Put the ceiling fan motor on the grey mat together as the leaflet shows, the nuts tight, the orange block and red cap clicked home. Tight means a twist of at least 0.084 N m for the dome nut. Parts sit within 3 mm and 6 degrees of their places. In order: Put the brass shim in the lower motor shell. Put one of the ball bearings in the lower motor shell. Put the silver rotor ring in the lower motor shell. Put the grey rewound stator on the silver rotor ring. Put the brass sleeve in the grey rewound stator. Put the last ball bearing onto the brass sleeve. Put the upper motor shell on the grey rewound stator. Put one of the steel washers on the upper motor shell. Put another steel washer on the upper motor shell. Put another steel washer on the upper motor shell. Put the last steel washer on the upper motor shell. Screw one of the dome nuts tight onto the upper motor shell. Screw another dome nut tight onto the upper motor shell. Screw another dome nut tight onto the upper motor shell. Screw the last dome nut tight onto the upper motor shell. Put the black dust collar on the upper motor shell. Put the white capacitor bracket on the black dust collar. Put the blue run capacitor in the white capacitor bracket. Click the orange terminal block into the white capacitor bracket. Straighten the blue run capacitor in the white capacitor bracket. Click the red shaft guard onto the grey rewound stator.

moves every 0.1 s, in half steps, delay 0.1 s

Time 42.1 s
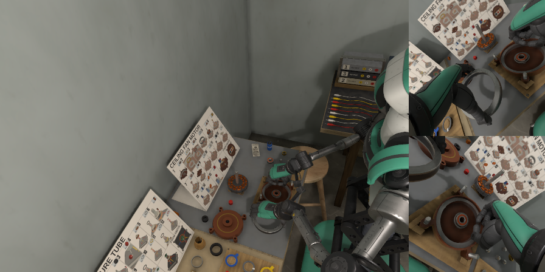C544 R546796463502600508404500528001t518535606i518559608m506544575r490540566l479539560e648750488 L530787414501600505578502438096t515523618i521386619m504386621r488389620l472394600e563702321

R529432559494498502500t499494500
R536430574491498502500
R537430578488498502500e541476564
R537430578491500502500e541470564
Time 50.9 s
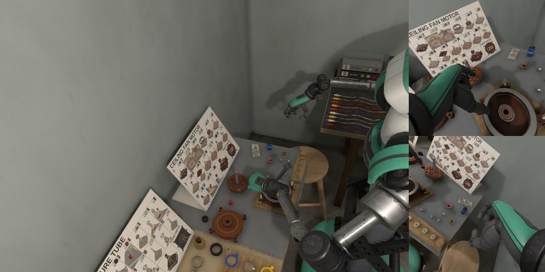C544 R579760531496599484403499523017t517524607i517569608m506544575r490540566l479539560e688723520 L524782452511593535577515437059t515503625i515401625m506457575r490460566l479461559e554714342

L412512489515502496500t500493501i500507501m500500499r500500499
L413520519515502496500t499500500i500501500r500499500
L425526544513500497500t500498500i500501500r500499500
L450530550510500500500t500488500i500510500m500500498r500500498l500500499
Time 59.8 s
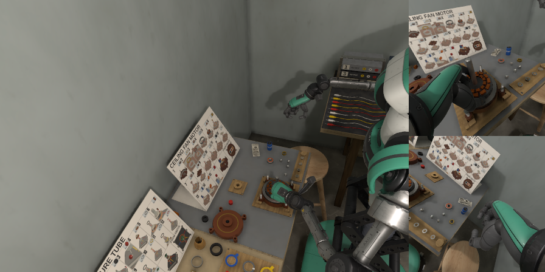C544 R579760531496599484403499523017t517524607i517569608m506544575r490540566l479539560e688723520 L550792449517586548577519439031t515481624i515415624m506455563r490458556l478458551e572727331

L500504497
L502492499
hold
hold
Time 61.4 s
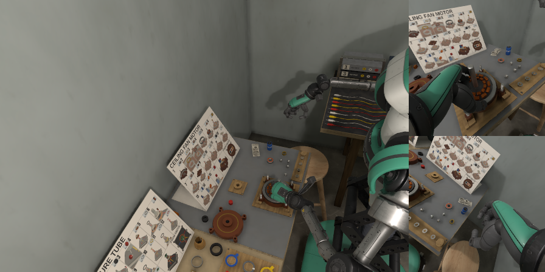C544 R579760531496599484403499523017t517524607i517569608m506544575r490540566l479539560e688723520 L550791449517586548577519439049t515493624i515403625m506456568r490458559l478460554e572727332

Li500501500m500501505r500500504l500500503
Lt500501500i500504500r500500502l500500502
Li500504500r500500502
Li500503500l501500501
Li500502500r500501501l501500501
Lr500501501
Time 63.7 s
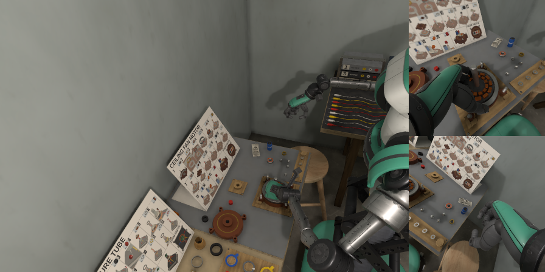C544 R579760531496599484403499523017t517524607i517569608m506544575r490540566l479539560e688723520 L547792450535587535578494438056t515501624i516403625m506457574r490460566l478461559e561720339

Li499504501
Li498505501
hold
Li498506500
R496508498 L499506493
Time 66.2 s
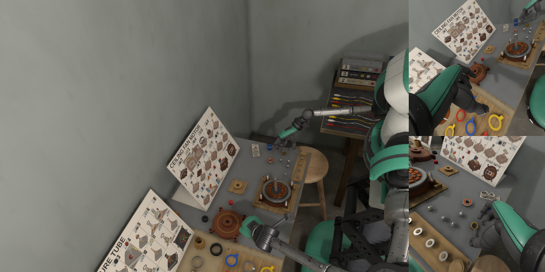C544 R565802518494592461401499514017t517524607i517569608m506544575r490540566l479539560e671739511 L516761383515598510552501415055t515501624i515406625m506457574r490460566l478461559e577683305

hold
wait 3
L498500501
hold
L500500500
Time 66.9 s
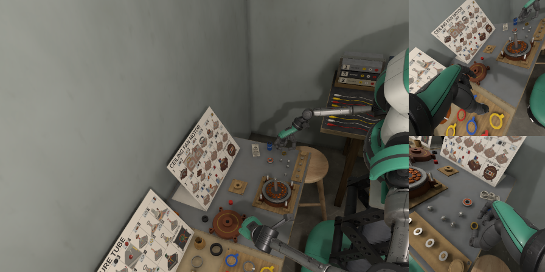C544 R565802518494592461401499514017t517524607i517569608m506544575r490540566l479539560e671739511 L516761383515598509552500415055t515501624i515406625m506457574r490460566l478461559e577683305

hold
hold
R496516495497502500500 L500500500
R492530491t501503500i500497500
R494534492t501505500i500495500
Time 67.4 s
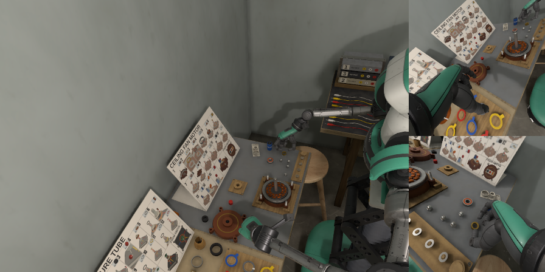C544 R565804517494591460401500515017t517525607i517569608m506544575r490540566l479539560e671739510 L516761383515598509552500415055t515501624i515406625m506457574r490460566l478461559e577683305

R496530495
R499518498500502500500i501495500
R500504500t500502500i501495500
Rt499501500i500499500
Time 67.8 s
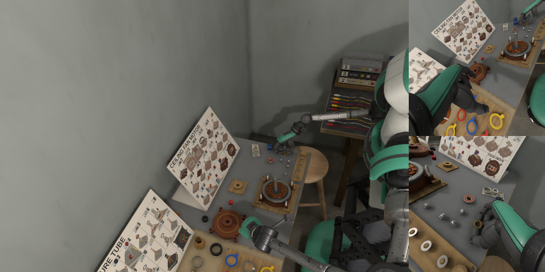C544 R564808516493591460401500516009t518529607i518563608m506544575r490540566l479539560e668741508 L516761383515598509552500415055t515501624i515406625m506457574r490460566l478461559e577683305

Rt499500499i500499499m500500499r500500499l500500499
R502500499t500502498i501497498m500500497r500500497l501500498
R498482494t500504498i501495498l501500497
R495462484t500503499i500496498m500500497r500500497
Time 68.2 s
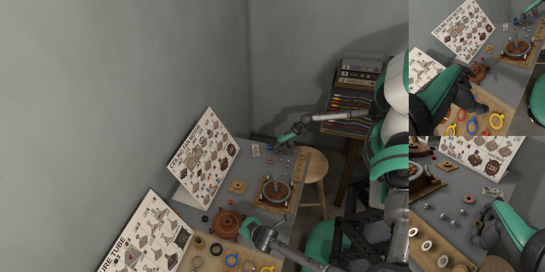C544 R564808516494591460401500516009t518530606i518563607m506544573r490540564l479539558e668741508 L516761383515598509552500415055t515501624i515406625m506457574r490460566l478461559e577683305

R485450458i500496499m500500497r500500497l501500497
R475450433t500501500m500500497r500500497
R469450420m500500497l500501498
R466450417i501495498m500500497r500501498
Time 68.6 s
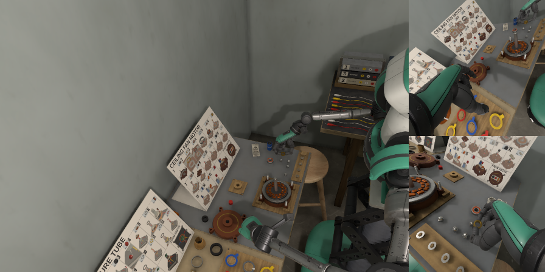C544 R560798506494592460401500516008t518530606i518563608m506544569r490540561l479539555e670741508 L516761383515598509552500415055t515501624i515406625m506457574r490460566l478461559e577683305

R468452418498498501500t500502499m500500497l500501499
R468452418t500503498i501494497m500500497r500501498l500501498
R468452418t500504498m500501498r499501498
R468450418t500502499i501496498m500501498l500501498
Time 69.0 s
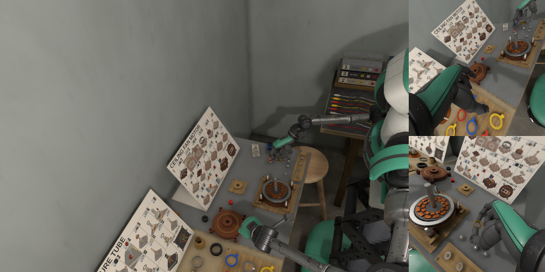C544 R553788488494591460401500515008t518530606i518562608m506544565r490541559l479541553e667744504 L516761383515598509552500415055t515501624i515406625m506457574r490460566l478461559e577683305

R468452418i501495498m500501499r500501499
R469452420i501496498
R470452421t499501499m500500502l500500501
R470456424m500499502r500500501
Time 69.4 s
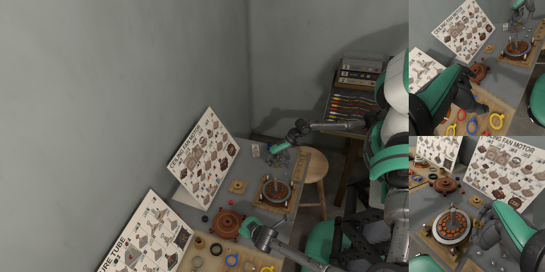C544 R547777471494591460401500515009t518530607i518563608m506545564r490542557l478541552e659747497 L516761383515598509552500415055t515501624i515406625m506457574r490460566l478461559e577683305

R477472439m500499502l500499502
R485490458r500500501
R491502479
R498504494
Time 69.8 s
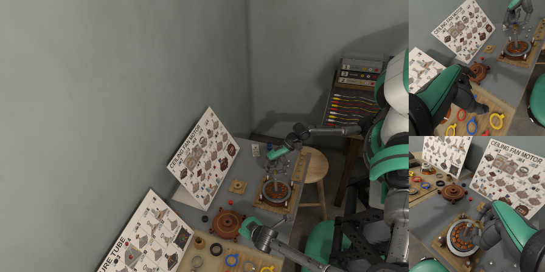C544 R542773459494591460401500515008t518530606i518562608m506544566r490542559l478540554e652749491 L516761383515598509552500415055t515501624i515406625m506457574r490460566l478461559e577683305

R500504500
R501502502
hold
hold
hold
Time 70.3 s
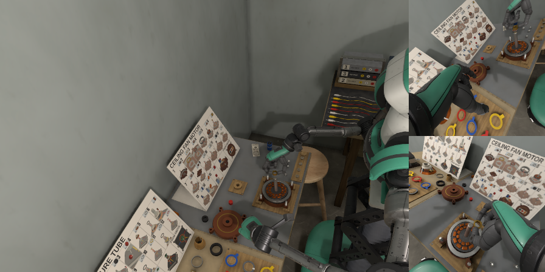C544 R542773459494591460401500515008t518530606i518562608m506544566r490542559l478540554e652749490 L516761383515598509552500415055t515501624i515406625m506457574r490460566l478461559e577683305

R500500497
R501500494
R500502490
R500502490
R500502490
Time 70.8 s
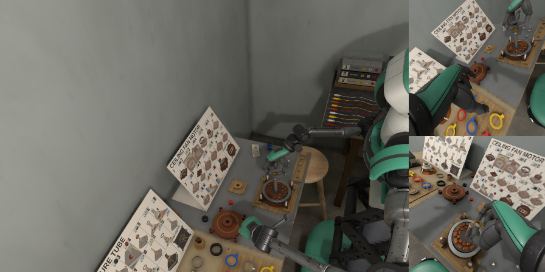C544 R542774458494591460401500515008t518530606i518562608m506544566r490542559l478540554e652750490 L516761383515598509552500415055t515501624i515406625m506457574r490460566l478461559e577683305

R501502492499500498500
R501502492
R498502491
R499502493
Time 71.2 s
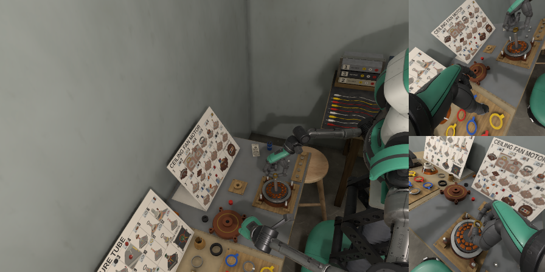C544 R542774456494591459401500515008t518530606i518562608m506544566r490542559l478540554e651750489 L516761383515598509552500415055t515501624i515406625m506457574r490460566l478461559e577683305

R499506496
R500508497
R502510499
R501510502
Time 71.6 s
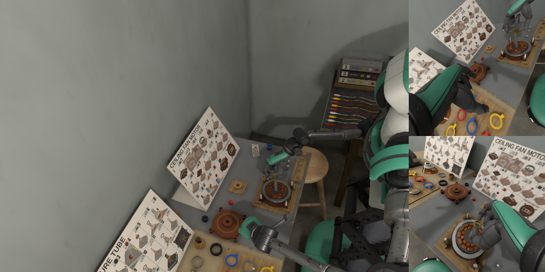C544 R542776454494591459401500515008t518530606i518562608m506544566r490542559l478540554e651750488 L516761383515598509552500415055t515501624i515406625m506457574r490460566l478461559e577683305

R501510502
R500510500
R500510500
R500506500
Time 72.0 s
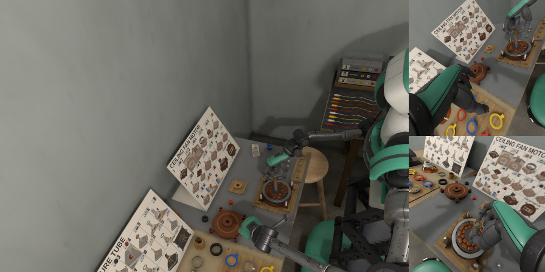C544 R542778455494591459401500515008t518530606i518562608m506544566r490542559l478540554e652750488 L516761383515598509552500415055t515501624i515406625m506457574r490460566l478461559e577683305

hold
R500500500
hold
hold
R502520499
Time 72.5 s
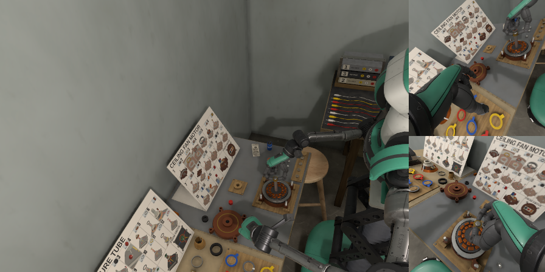C544 R542779455494591459401500515008t518530606i518562608m506544566r490542559l478540554e652750488 L516761383515598509552500415055t515501624i515406625m506457574r490460566l478461559e577683305

R503542497
R506552498
R506552498
R504550499
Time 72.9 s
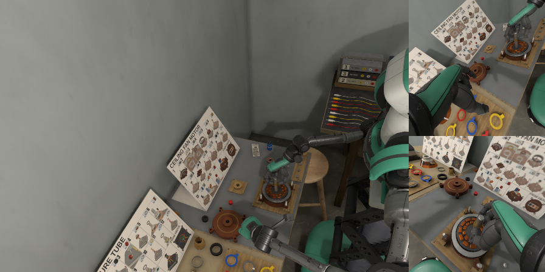C544 R543789454494591459401501515008t518530606i518562608m506544566r490542559l478540554e654751487 L516761383515598509552500415055t515501624i515406625m506457574r490460566l478461559e577683305

R503544497t500502499
R503532497i500495498l501500499
R503522500t500501499i500496498
hold
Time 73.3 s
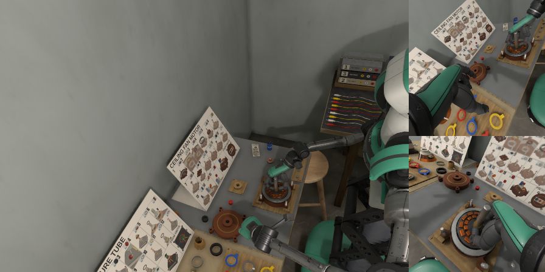C544 R543796454494591459401501515008t518530607i518562608m506544566r490542559l479540553e654751486 L516761383515598509552500415055t515501624i515406625m506457574r490460566l478461559e577683305

R500504500
hold
Rl500500501
Ri501497499
R501500502i500499500l500500499
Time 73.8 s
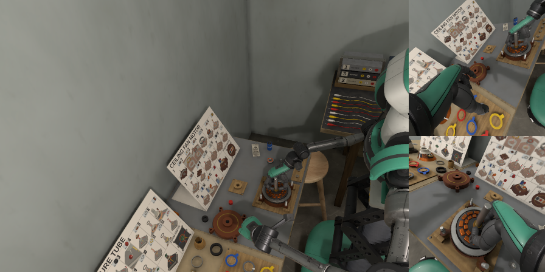C544 R543796454494591459401501515008t519530606i518563608m506544566r490542559l479540554e654751486 L516761383515598509552500415055t515501624i515406625m506457574r490460566l478461559e577683305

R501498504t500499500i500501500l500500499
R502486519t500498500i500501500
R504474537501498502500t500497500i500502499
R503464552504486502500t499497500i499504499m500500501r500500501l500500501
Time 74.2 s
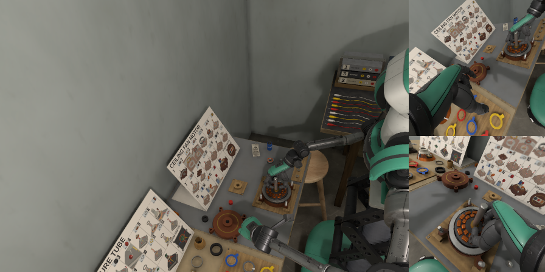C544 R544795456494591459401500515010t519529606i518564608m506544566r490542559l478540553e655751487 L516761383515598509552500415055t515501624i515406625m506457574r490460566l478461559e577683305

R502464563507474499500t498492501i498509500m500500504r500500502l500500503e485480561
R498470568510468500500t498492501i499509500m500500506
R500484570510466500500m500500506r500500502l500500503
R501500571510466502500t499498500r500500502
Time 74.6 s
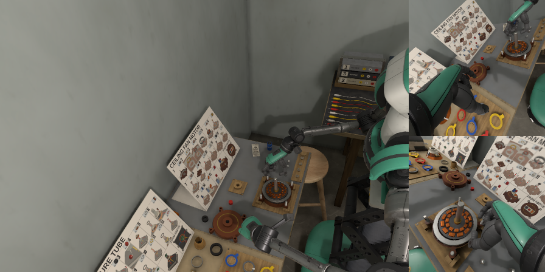C544 R544788470501594465400500496023t517520607i517573608m506544571r490542561l478540555e653747499 L516761383515598509552500415055t515501624i515406625m506457574r490460566l478461559e577683305

R502512573510468502500i500501500l500500502
R503520574510468502500m500500501r499500502
R503522574511466504500l500500501
R503524574511466504500r500500502
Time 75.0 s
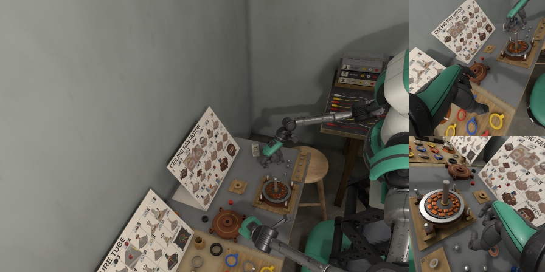C544 R545792488508596474405499468025t516519607i516575607m506544574r490542563l478540558e648740511 L516761383515598509552500415055t515501624i515406625m506457574r490460566l478461559e577683305

R503524574511466504500l501500501
R502524573510468502500r500499501
R503524567510470502500r500499501l501499501
R502526550507476502500
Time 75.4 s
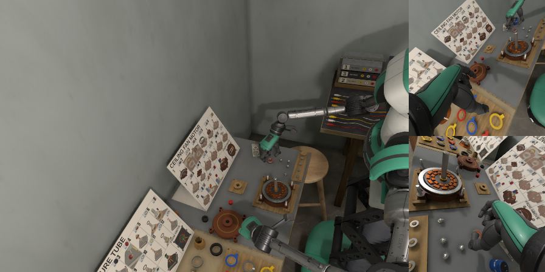C544 R545796502510598482414500449025t516519607i516575607m506544574r490541565l479540559e643737514 L516761383515598509552500415055t515501624i515406625m506457574r490460566l478461559e577683305

R501528530504484502500r500499501
R501522514
R501512504
hold
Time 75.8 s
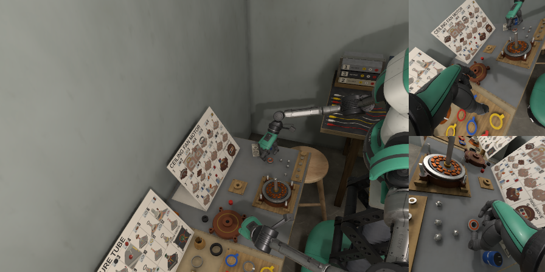C544 R546801508511598485419500441025t516519607i516575607m506544574r490540566l479539559e638735514 L516761383515598509552500415055t515501624i515406625m506457574r490460566l478461559e577683305

hold
hold
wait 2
R499514496501500502500
R495530491t500502499i500497500
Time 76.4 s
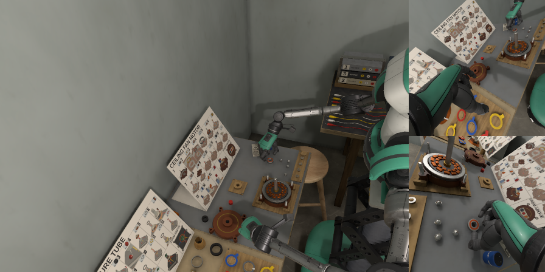C544 R545802508511598486419500441025t516519607i516575607m506544574r490540566l479539559e638735514 L516761383515598509552500415055t515501624i515406625m506457574r490460566l478461559e577683305

R497534493501498502500t501504499i501495500
R499526498t501504500
R500516500i500495500
Rt500499500i500495500
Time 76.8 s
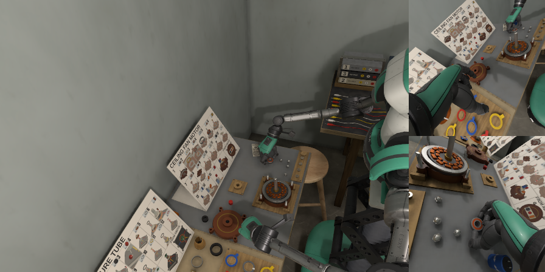C544 R545808507510599486420500440020t517522606i517570607m506544574r490540566l479539559e635736511 L516761383515598509552500415055t515501624i515406625m506457574r490460566l478461559e577683305

Ri500498500
Rt500503499i501496498m500500498r500500498l500500499
R502500499t500508498i501493497m500500497r500500497l500500497
R501482494500502500500t500509498m500500497r500500497
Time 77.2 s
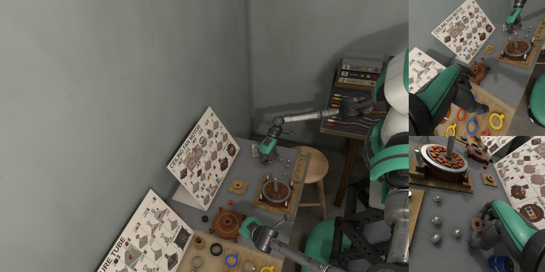C544 R544808507509599487420500440019t517522606i517568607m506544574r490540565l479539559e635736511 L516761383515598509552500415055t515501624i515406625m506457574r490460566l478461559e577683305

R499460483500504500500i501492497m500500497r500500497l501501497
R495446458500506500500t499504499i501494498m500500497r500500497
R492442432500510500500t499503499i501495499m500500497r500500497l501501498
R489442419499512498500t499504499i501494498m500500497r500500497l500500498
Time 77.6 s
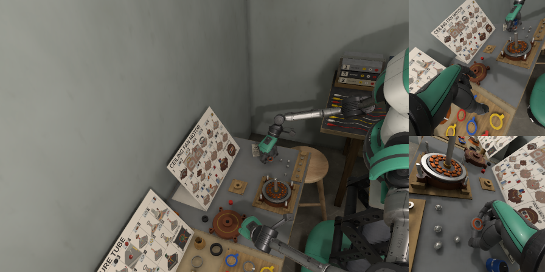C544 R544801502509599487418500443017t517524606i517568608m506544569r490540561l479540555e639736512 L516761383515598509552500415055t515501624i515406625m506457574r490460566l478461559e577683305

R489442416499512498500t500505498i501493497m500500497l500500498
R489442416500512500500t500506498i501492497m500500497r500501497l500500498
R489444416498512501500t500507497i501491496m500500497l500501498
R489444416498512501500t500508497i502490496m500501498
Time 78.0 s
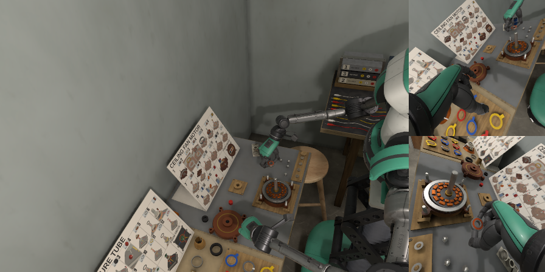C544 R542789485508599486413500450017t517524607i517568608m506544566r490540558l479540553e642738511 L516761383515598509552500415055t515501624i515406625m506457574r490460566l478461559e577683305

R490442418500512500500i502489496m500501498r500501499l500501499
R489444419499512498500
R490448423497512500500r499501499
R492466439500510500500
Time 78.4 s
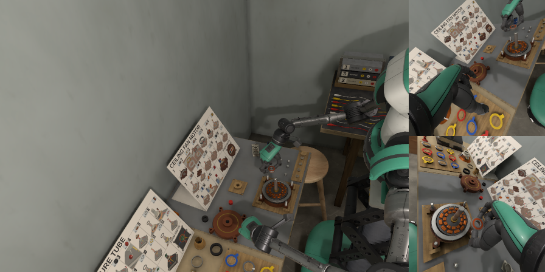C544 R540777467507599485409500458018t517524607i517568608m506545563r490542557l478542551e639740507 L516761383515598509552500415055t515501624i515406625m506457574r490460566l478461559e577683305

R495486458500506500500
R498500478t500507498i502491496r500501499
R499504493t500503498i501493497
R500504500t500502499i501494498r500501500
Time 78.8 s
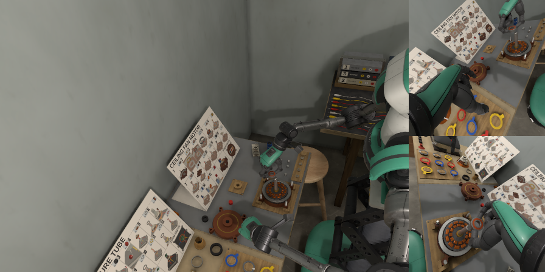C544 R539773457506599485407500463018t517524607i517568608m506545563r490542556l478542551e637742503 L516761383515598509552500415055t515501624i515406625m506457574r490460566l478461559e577683305

hold
Rm500500501
hold
hold
R503500500
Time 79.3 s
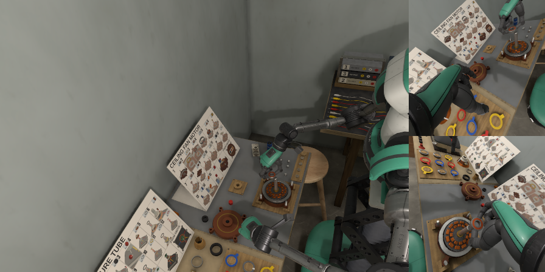C544 R539774457506599484407500463018t517524607i518568608m506545563r490543556l478542551e637742502 L516761383515598509552500415055t515501624i515406625m506457574r490460566l478461559e577683305

R506500498
R507500497
R509500495
R509500495501502502500
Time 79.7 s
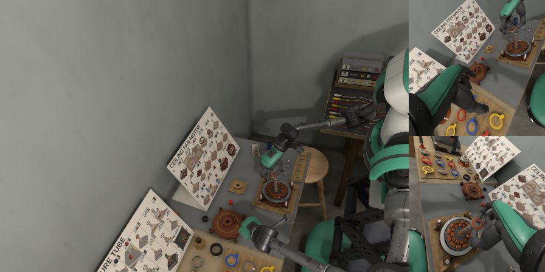C544 R540774457506599484407500463018t517524607i518568608m506545564r490543556l478542551e637742502 L516761383515598509552500415055t515501624i515406625m506457574r490460566l478461559e577683305

R509500495
R509500495
R509500495
R506502498
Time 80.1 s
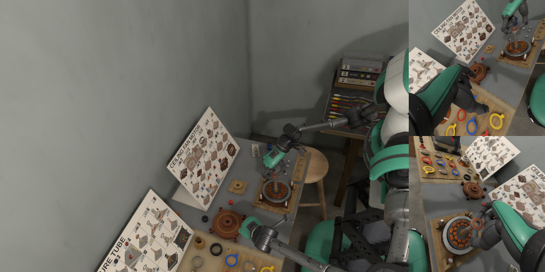C544 R542774456505599485407499464018t517524607i518568608m506545564r490543556l478542551e639743502 L516761383515598509552500415055t515501624i515406625m506457574r490460566l478461559e577683305

R503506500
R501510502
R500510500
R500510500
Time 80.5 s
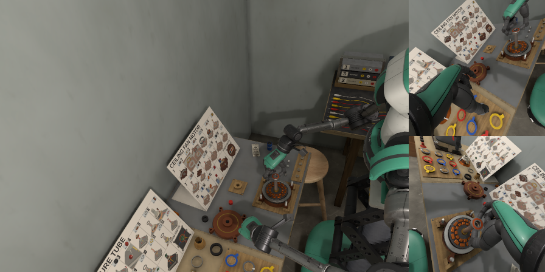C544 R542776456505599485407500464018t517524607i518568608m506545564r490543556l478542551e640743502 L516761383515598509552500415055t515501624i515406625m506457574r490460566l478461559e577683305

R502510499
R500500500
R500498500t499503499i501494498
Rm500500499
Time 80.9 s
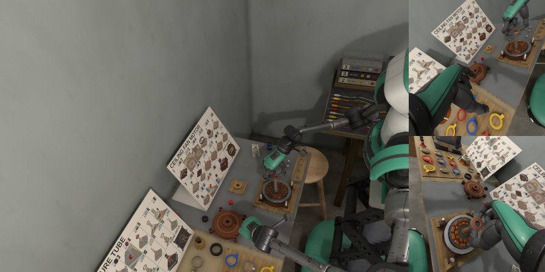C544 R542776456505599485407499464018t517524607i518568608m506545564r490543556l478542551e640743502 L516761383515598509552500415055t515501624i515406625m506457574r490460566l478461559e577683305

Ri501494497
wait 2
L501500504
Rt500502499i500497499 L508500522502500499500t500494500i500506500
R500498500t500499500i500500501 L517500543502498496500t500489500i500511500
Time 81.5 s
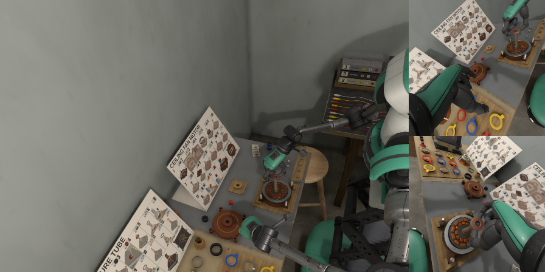C544 R542776456505599485407500464018t517524607i518568608m506545563r490543556l478542551e640743502 L516761384515598509552500415054t515501624i515406626m506457574r490460566l478461559e577683305

R500488500i500501500 L522502559502498496500t500489500i500511500
R501476502t500498500i500502500 L525502567502498496500t500489500i500511500
R506468513500502500500t500498500i500502499 L525502570503498495500t500490500i500511500
R515466532500506500500t499497500i499504500m500499502r500499502l500499501 L524502568503496495500t500490500i500512500
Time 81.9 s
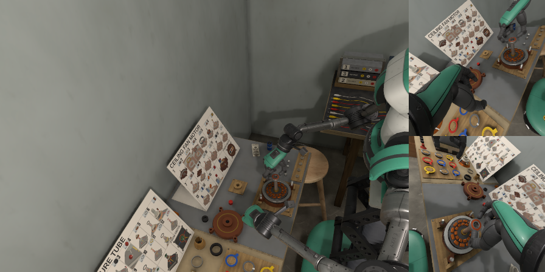C544 R542773456505599485407499464020t517522607i517570608m506545563r490543556l478542551e640743503 L521761397518598511553500415034t515487625i515421626m506457574r490460566l478461559e573686308

R529474559500512500500m500499506r500497503l501498503 L527502568503496495500t500491500i500513500
R541484580500518500500i499502500r500498506l501498505 L527502568505498496500t500491500i500511500
R548488592499522498500m500500506r500500504l500499503 L527502568505498496500t500490500
R547488593499522498500m500500506r500500503l500500502 L527502568503498495500t500495499i501507498
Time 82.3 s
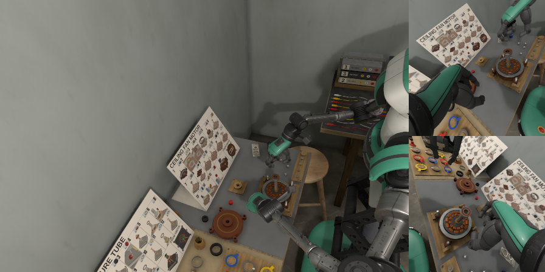C544 R549768469503599484403499474024t516520607i516574608m506544568r490540561l479539555e648741509 L526762411521597514555500416015t515476625i515435626m506457574r490460566l478461559e567690313

R545488592500520500500r500500502l500500502 L524502568503496495500t502480494i504522492m500500498r500500498l501499498
R545488592500520500500r500500502 L524502568503496495500t500497500i500500501m500500501r500500501l501500500e469518538
R547488593500522497500m500500501r500500502 L525502567t501491497i501506498m500499500r500500499l500500499e469514538
R547488593500522497500r500500502l501500502 L525502567503498497500t499507502i498489503m500500501r500500501l500500501
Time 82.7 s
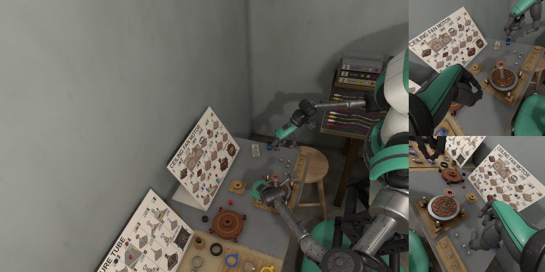C544 R559765490501599483401499490024t516520607i516574608m506544573r490541563l478539557e663735517 L531762426525595517557500418000t516464623i517445624m506457574r490460566l479461559e561694320

R545490592500522500500r500500502 L525502567505498496500t499505502
R545488592500520500500e560464514 L524502568503498495500m500500501
R545488592500520497500l500500501 L524500568503496495500
R544490593500522497500 L524502565505496496500
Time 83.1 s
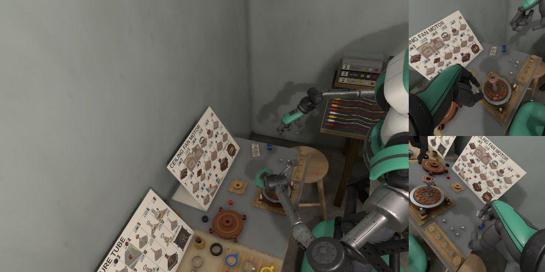C544 R569763510498599483400499506024t516520607i516574608m506544574r490541566l479539559e677727522 L537763441528594520558500418006t515469625i516438625m506457574r490460566l479461559e555699329

R543490589500520500500 L521512555505498496500
R540490578500518500500r500499500 L517520543
R529492559502514499500 L509518524
R519496539502510499500 L502510506
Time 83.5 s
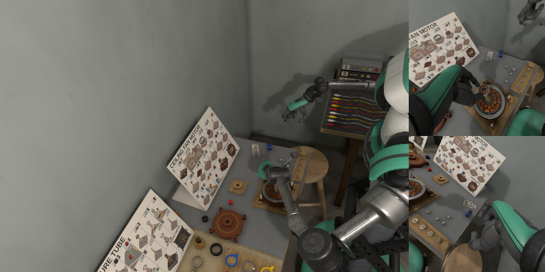C544 R577761527496598483402499520024t516520607i516574608m506544574r490540566l478539560e687721523 L541766452530593522559500419007t515469625i516438625m506456575r490460566l479461559e551704338

R509498518 L500504497
L500502497
hold
hold
hold
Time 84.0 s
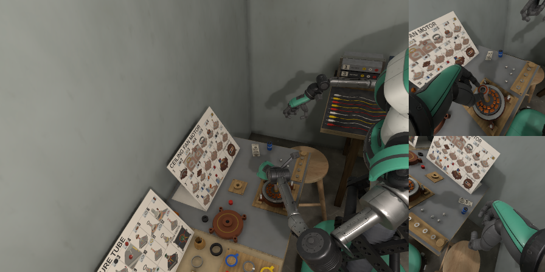C544 R579761531496598483403500523024t516520607i516574608m506544574r490540566l478539560e689720522 L541767452530593522559501419007t515469625i516438625m506456575r490460566l479461559e551705339

L505506506
L510512512500498497500
L508514509
L503514503500500500500
